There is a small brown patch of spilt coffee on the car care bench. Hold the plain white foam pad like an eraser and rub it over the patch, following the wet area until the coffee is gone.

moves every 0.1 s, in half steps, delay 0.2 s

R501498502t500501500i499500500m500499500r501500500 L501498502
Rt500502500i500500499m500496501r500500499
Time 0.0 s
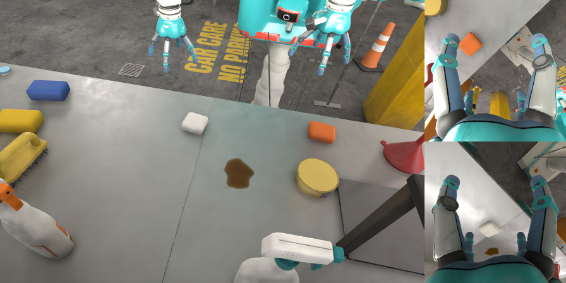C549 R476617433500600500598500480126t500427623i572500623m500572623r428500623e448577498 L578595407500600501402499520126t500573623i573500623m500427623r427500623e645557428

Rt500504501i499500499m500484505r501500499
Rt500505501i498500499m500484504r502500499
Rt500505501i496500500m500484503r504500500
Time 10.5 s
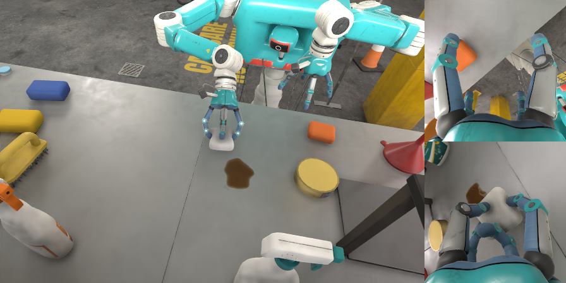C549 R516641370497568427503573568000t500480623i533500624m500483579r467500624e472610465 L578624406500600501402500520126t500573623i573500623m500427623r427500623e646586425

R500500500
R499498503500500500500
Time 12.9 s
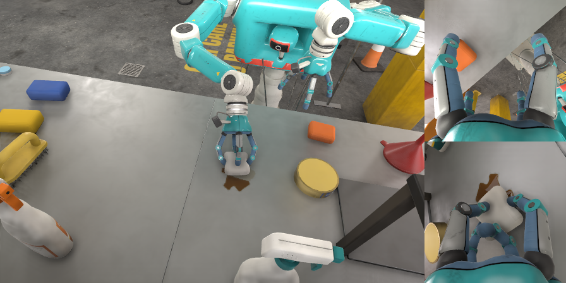C549 R523650357503567426498574567000t500479623i533500624m500483579r467500624e484615458 L578624407500600501402499520126t500573623i573500623m500427623r427500623e646586425

R479500468
R506500462
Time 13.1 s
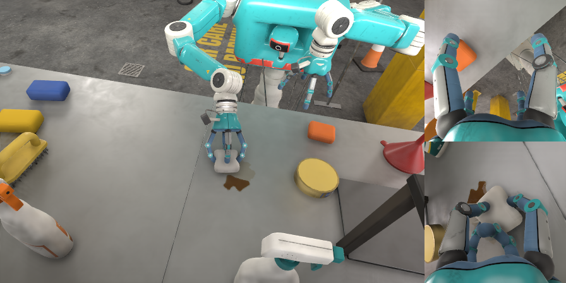C549 R517650358503567426498574567000t500479623i533500624m500483579r467500624e480615460 L578624407500600501402499520126t500573623i573500623m500427623r427500623e646586425

R535500464
R559502471
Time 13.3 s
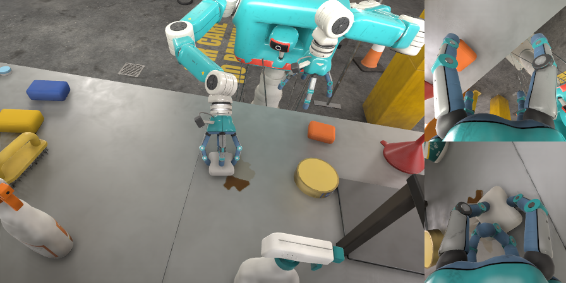C549 R514650355503567426498574567000t500479623i533500623m500483579r467500624e481615459 L578624407500600501402499520126t500573623i573500623m500427623r427500623e646586425

R572500473
R575500473
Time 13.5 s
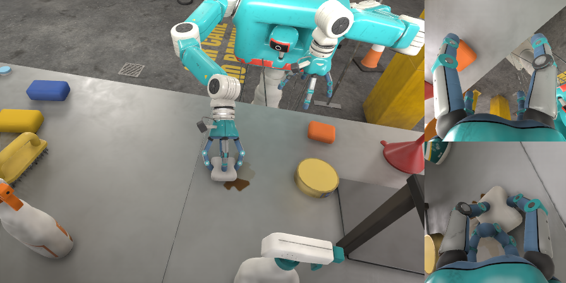C549 R516650351502567426498574567000t500479623i533500623m500483579r467500624e487615456 L578624407500600501402500520126t500573623i573500623m500427623r427500623e646586425

R568500475
R555500475
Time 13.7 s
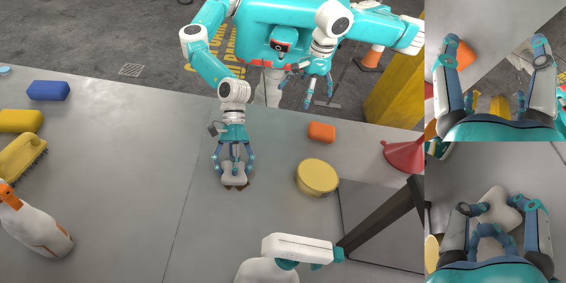C549 R524650347502568426498574568000t500479623i533500624m500483579r467500624e494614453 L578624407500600501402500520126t500573623i573500623m500427623r427500623e646586425

R521500476
R486500480
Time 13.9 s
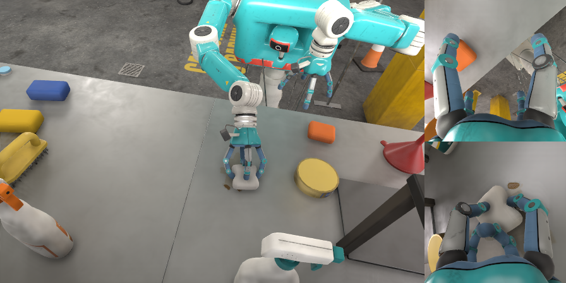C549 R530650345502568426498574568000t500479623i533500624m500483579r467500624e503614451 L578624407500600501402500520126t500573623i573500623m500427623r427500623e646586425

R452500493
R430502506
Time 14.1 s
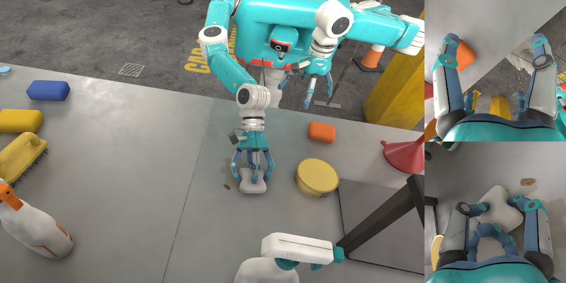C549 R535650342502568426498574568000t500479623i533500623m500483579r467500624e510613449 L578624407500600501402499520126t500573623i573500623m500427623r427500623e646586425

R419502512
R420500513
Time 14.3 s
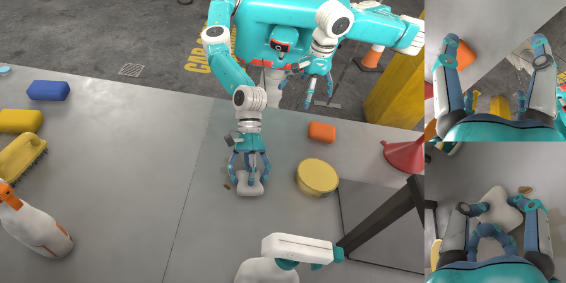C549 R530650340503567426498574567000t500479623i533500624m500483579r467500624e509613449 L578624407500600501402499520126t500573623i573500623m500427623r427500623e646586425

R436498513
R455490514
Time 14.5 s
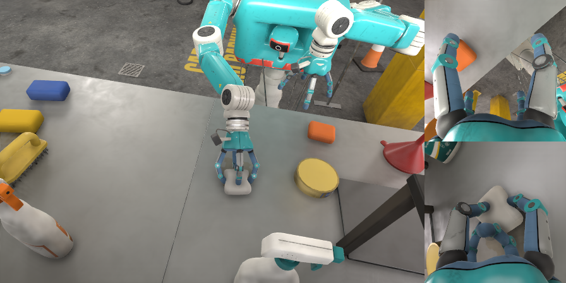C549 R522650341503567426498574567000t500479623i533500624m500483579r467500624e502614451 L578624407500600501402499520126t500573623i573500623m500427623r427500623e646586425

R471470519
R485448522
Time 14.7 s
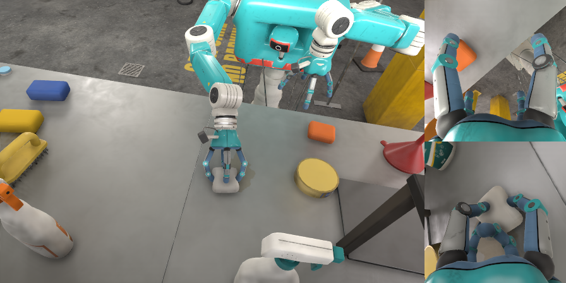C549 R515649342503567426498574567000t500479623i533500624m500483579r467500624e497614452 L578624407500600501402499520126t500573623i573500623m500427623r427500623e646586425

R493444520e473468509
R496458516
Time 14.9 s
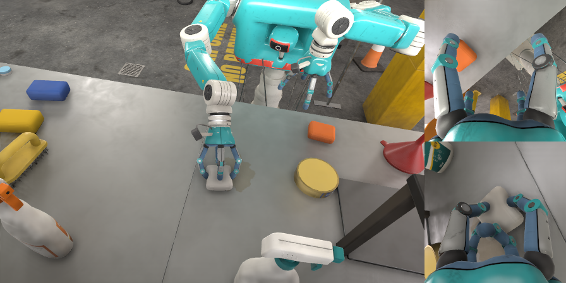C549 R512648344502568427498574568000t500480623i533500624m500483579r467500624e493614454 L578624406500600501402499520126t500573623i573500623m500427623r427500623e646586425

R499476510
R500492504
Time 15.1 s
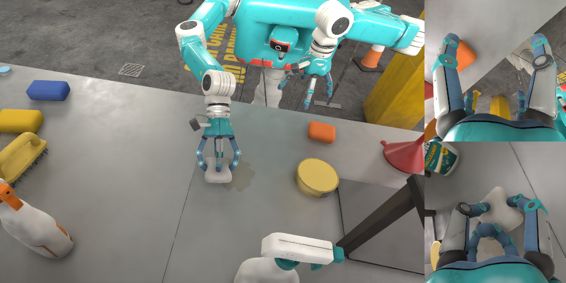C549 R511642346502568426498574568000t500480623i533500624m500483579r467500624e489610455 L578624407500600501402499520126t500573623i573500623m500427623r427500623e646586425

hold
hold
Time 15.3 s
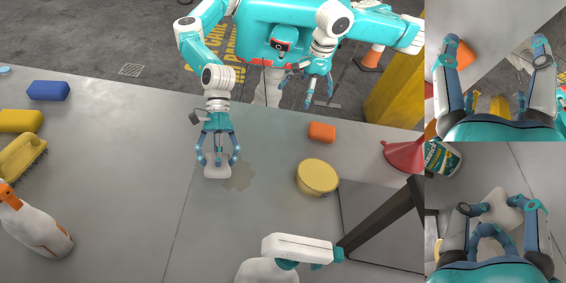C549 R511639347502568426498574568000t500480623i533500624m500483579r467500624e488609455 L578624407500600501402500520126t500573623i573500623m500427623r427500623e646586425

hold
hold
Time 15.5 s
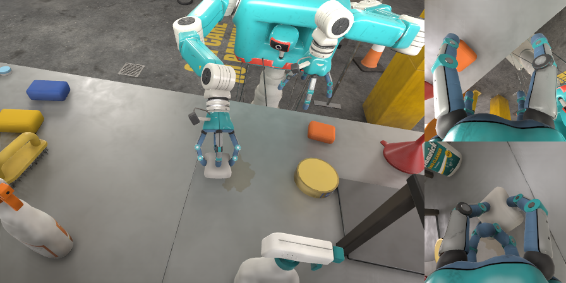C549 R511639347502568426498574568000t500480623i533500624m500483579r467500624e488609455 L578624406500600501402499520126t500573623i573500623m500427623r427500623e646586425

R496496514500506500500
R492496530500512500500
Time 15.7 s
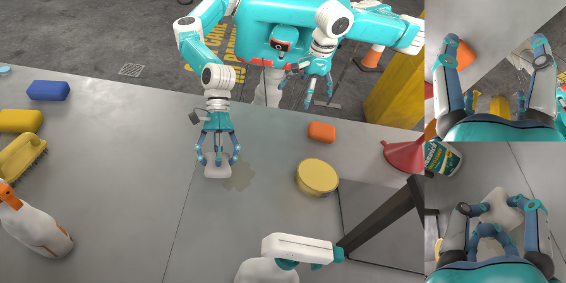C549 R511639347502568426498574568000t500480623i533500624m500483579r467500624e488609455 L578624407500600501402499520126t500573623i573500623m500427623r427500623e646586425

R482498554500516500500
R477498576500518500500
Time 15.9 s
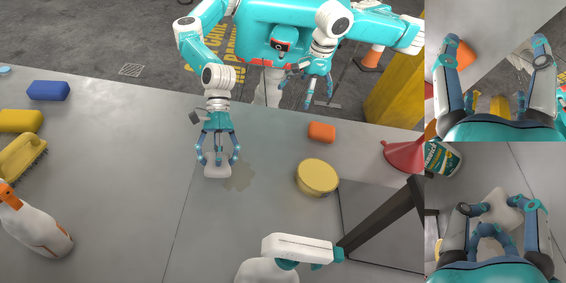C549 R511639348501568426499574568000t500480623i533500624m500483579r467500624e487609456 L578624406500600501402499520126t500573623i573500623m500427623r427500623e646586425

R470496593500520500500
R468496601500522500500
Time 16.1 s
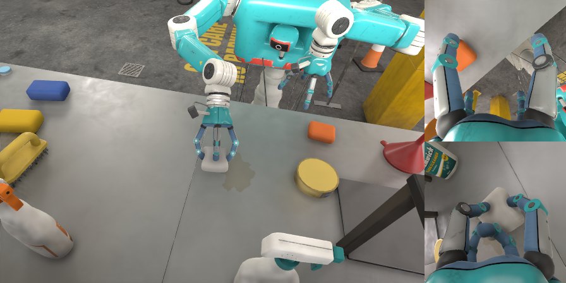C549 R509639353497568426503574568000t500480623i533500624m500483579r467500624e481609459 L578624406500600501402499520126t500573623i573500623m500427623r427500623e646586425

R469496603502522499500
R469496603502522499500
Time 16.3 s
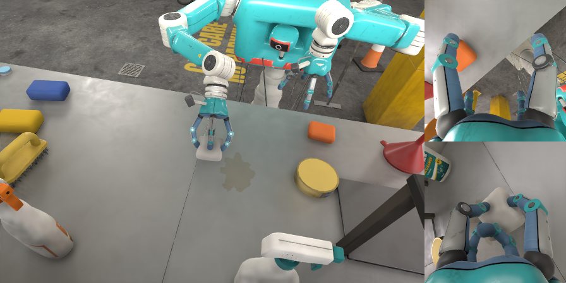C549 R505639363491568427508574567000t500480623i533500624m500483579r467500624e473609464 L578624406500600501402499520126t500573623i573500623m500427623r427500623e646586425

R470502593500522500500
R476512578500518500500
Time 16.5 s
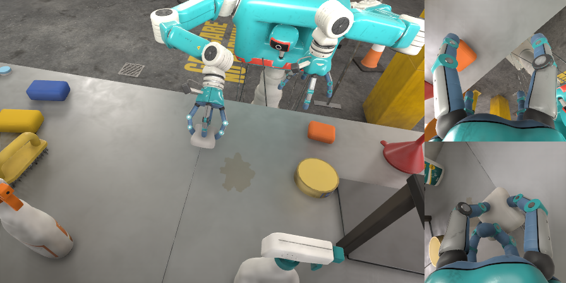C549 R502639374485568428514574566000t500480623i533500624m500483579r467500624e466609470 L578624407500600501402499520126t500573623i573500623m500427623r427500623e646586425

R483528558503514501500
R490540538503510501500
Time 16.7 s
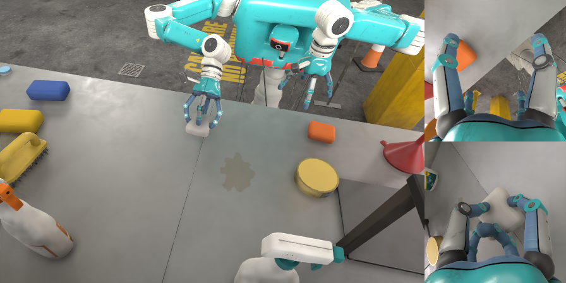C549 R498639384479567429519574565000t500480623i533500624m500483579r467500624e460608475 L578624407500600501402499520126t500573623i573500623m500427623r427500623e646586425

R494536522
R498528513
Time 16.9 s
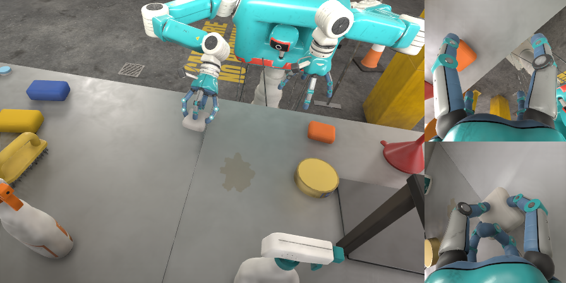C549 R496642391475568431523573564000t500480623i533500624m500483579r467500624e458609479 L578624407500600501402499520126t500573623i573500623m500427623r427500623e646586425

R500514504
hold
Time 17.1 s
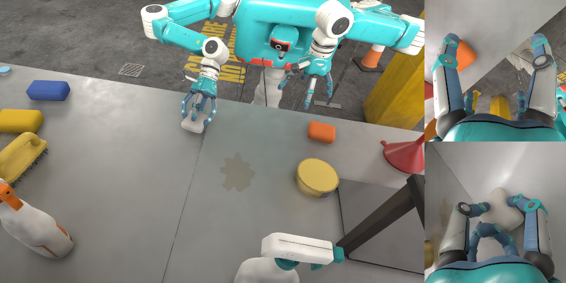C549 R495646393474568432524573564000t500480623i533500624m500483579r467500624e457611480 L578624406500600501402499520126t500573623i573500623m500427623r427500623e646586425

hold
hold
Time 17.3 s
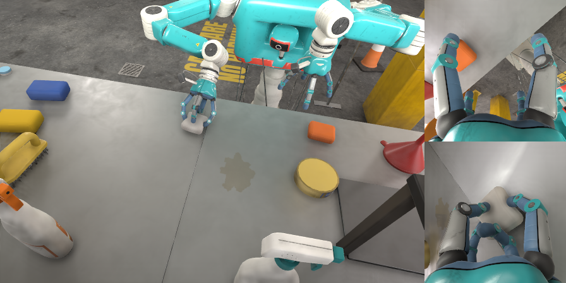C549 R495649394474568431524573564000t500480623i533500624m500483579r467500624e457612480 L578624407500600501402499520126t500573623i573500623m500427623r427500623e646586425

Rt500485500i514500501r486500501
Rt500483501i516500501r484500501
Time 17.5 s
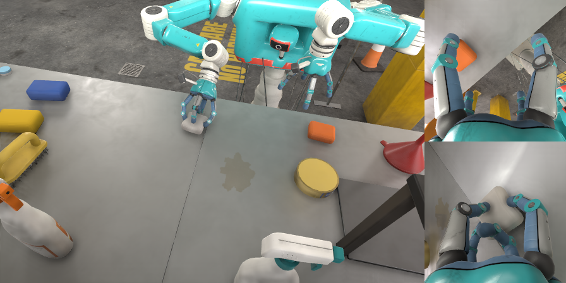C549 R495649394474568432524573564000t500480623i533500624m500483579r467500624e457612480 L578624407500600501402499520126t500573623i573500623m500427623r427500623e646586425

Rt500483500i516500500r484500500
Rt500483499i516500499r486500499
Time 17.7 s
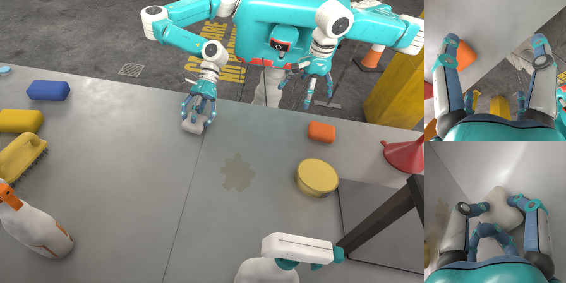C549 R495649394474568432524573564000t500477624i535500624m500483579r465500625e457612480 L578624407500600501402499520126t500573623i573500623m500427623r427500623e646586425

Rt500488499i513500499r487500498
Ri509500499
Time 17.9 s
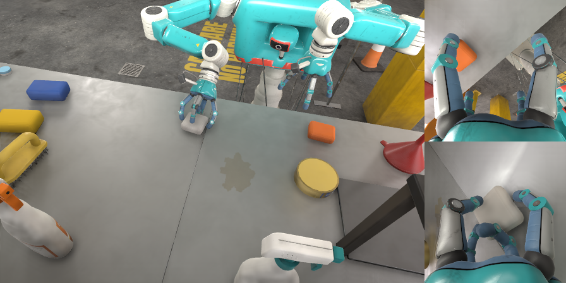C549 R495649394474568432524573564003t500466624i544500625m500483579r455500625e457612480 L578624407500600501402499520126t500573623i573500623m500427623r427500623e646586425

hold
hold
